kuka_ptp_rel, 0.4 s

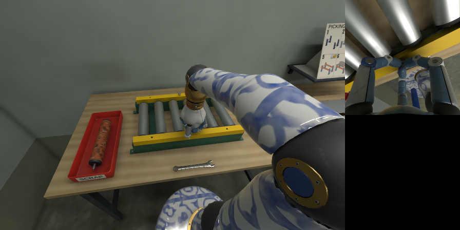R joints -30 -8 -25 117 -4 70 157, 370 13 99, 0 0 -100, -87 -49 0, 8, tips 0 -12 132, 10 6 132, -11 5 132. Torso joints 347. Base. Camera 21 139 555, 71 -10 -70, -14 -99 0

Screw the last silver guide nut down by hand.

PTP_REL {A1 -0.41, A2 -0.02, A3 -0.41, A4 0.11, A5 -0.08, A6 -0.14, A7 -6.22}
GRIP(14.1)
SET_thumb({thumb_x 0.0, thumb_y -6.3, thumb_z 1.2})
SET_index({index_x 5.3, index_y 4.1, index_z 2.2})
SET_middle({middle_x -6.3, middle_y 3.0, middle_z 2.3})
